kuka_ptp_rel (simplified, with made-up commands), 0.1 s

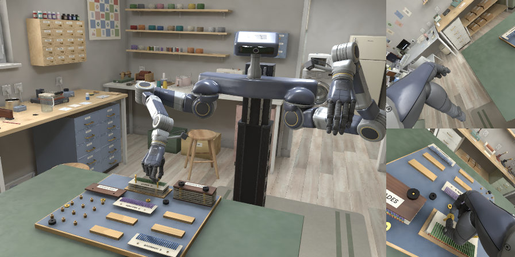R joints 81 96 -103 121 62 -47 52, 432 -276 898, -1 5 -100, 100 4 -1, 5, tips 18 33 106, 18 60 107, 6 45 63, -10 42 56, -22 42 51. L joints 60 99 -32 91 80 -116 26, 443 322 1212, 0 0 -100, -100 0 0, 96, tips 15 12 123, 21 -106 124, 4 -106 125, -13 -107 122, -28 -104 102. Torso joints 517. Base. Camera 1509 271 1482, -90 -34 -29, -36 93 3

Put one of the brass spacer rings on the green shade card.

R: PTP_REL {A1 -0.13, A2 -0.86, A3 -0.84, A4 -0.20, A5 -1.37, A6 0.18, A7 0.38}
R: GRIP(0.0)
L: PTP_REL {A1 -0.05, A2 0.19, A3 0.05, A4 -0.23, A5 0.04, A6 -0.05, A7 -0.05}
SET_torso({t1 -1.2})
